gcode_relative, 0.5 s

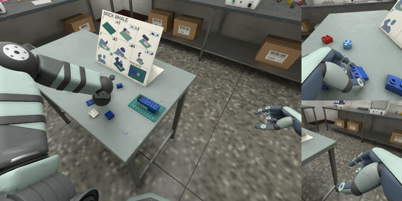R 469 -228 953, 9 71 -70, 99 -12 1, 28, tips 12 11 104, 13 67 106, 5 37 62, -8 34 55. L 537 411 819, 70 -1 -71, 0 -100 1, 16, tips 13 -19 104, 13 -59 105, 5 -36 57, -8 -34 51. Base. Camera 127 24 1332, 62 21 -76, 32 -95 0

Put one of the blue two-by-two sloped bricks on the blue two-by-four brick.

T1 G91 G1 X-0.2 Y0.0 Z0.1 A0.0 B0.0 C0.0 S28.2
T2 G91 G1 X-3.9 Y-36.8 Z34.3 A-0.2 B0.1 C-19.5 S1.8
